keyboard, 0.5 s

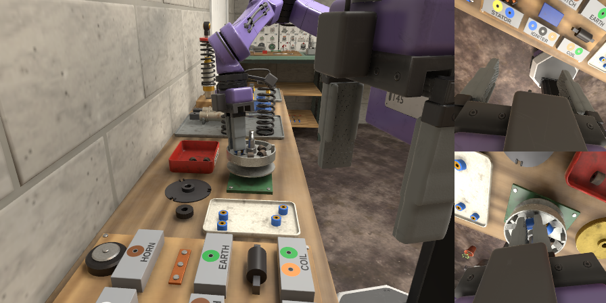R 20 261 670, 8 98 -17, -41 19 89, 13. L 104 111 210, 0 100 -1, -18 1 98, 94. Base. Camera 352, 0 38 92, 100 1 0

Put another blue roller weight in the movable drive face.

R> d1 f3 i6 j3 x5
